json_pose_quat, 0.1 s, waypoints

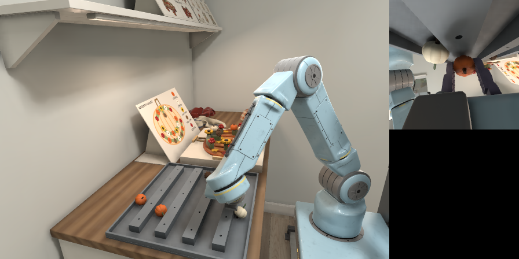R 382 176 912, 0 -69 -72, 100 -1 0, 34. Base. Camera 291 802 1363, 30 -89 -34, -95 -31 -4
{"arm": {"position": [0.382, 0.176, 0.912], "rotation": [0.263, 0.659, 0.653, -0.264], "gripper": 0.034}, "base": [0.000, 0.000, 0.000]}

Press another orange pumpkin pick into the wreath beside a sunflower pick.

{"arm": {"position": [0.392, 0.154, 0.960], "rotation": [0.229, 0.682, 0.653, -0.236], "gripper": 0.000}, "base": [0.000, -0.001, 0.000]}
